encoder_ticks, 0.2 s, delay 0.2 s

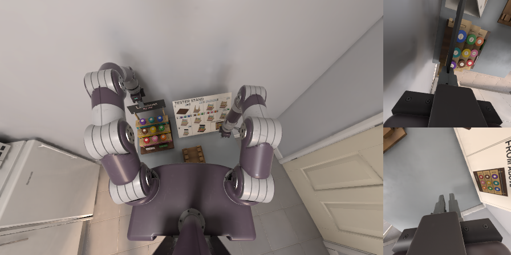R joints 7 53 32 86 1 8 -92, 426 -231 71, 1 0 -100, 99 -10 1, 13. L joints 15 37 27 62 0 54 -90, 536 314 293, -1 0 -100, -97 -26 1, 4. Torso joints 861. Base. Head 0 60. Camera 11 1 920, 50 0 -87, 0 -100 0
2125,2653,2415,3023,2064,2141,996,13,2216,2465,2361,2754,2048,2667,1026,4,861,0,0,2048,2049,2730

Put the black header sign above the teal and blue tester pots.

2125,2653,2415,3024,2063,2140,997,13,2227,2502,2348,2721,2052,2669,1003,0,861,0,0,2048,2048,2730
